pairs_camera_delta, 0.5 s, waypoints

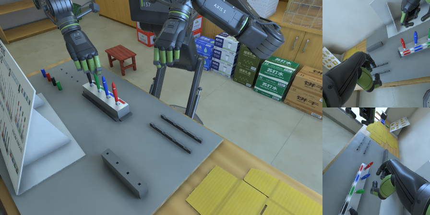R -224 -116 715, 4 74 67, 61 52 -60, 10, tips 18 29 107, 18 65 108, 6 43 74, -10 40 66, -21 39 60. L 13 -131 674, 3 75 66, 48 -59 65, 10, tips 17 -30 106, 18 -65 108, 7 -44 74, -10 -40 66, -21 -39 59. Base. Camera 1361, -3 -75 -66

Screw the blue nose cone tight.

R: position x=+1 y=-2 z=+1 rotation rx=-0.1 ry=-0.1 rz=+0.1 grip=+1 thumb thumb_x=+0 thumb_y=+0 thumb_z=+0 index index_x=+0 index_y=+0 index_z=+0 middle middle_x=+0 middle_y=+0 middle_z=+0 ring ring_x=+0 ring_y=+0 ring_z=+0 little little_x=+0 little_y=+0 little_z=+0 | L: position x=+1 y=-2 z=+1 rotation rx=-0.1 ry=+0.0 rz=+0.0 grip=+1 thumb thumb_x=+0 thumb_y=+0 thumb_z=+1 index index_x=+0 index_y=+0 index_z=+0 middle middle_x=+0 middle_y=+0 middle_z=+0 ring ring_x=+0 ring_y=+0 ring_z=+0 little little_x=+0 little_y=+0 little_z=-1 | base forward=+17 left=+4 turn_left=+5.1
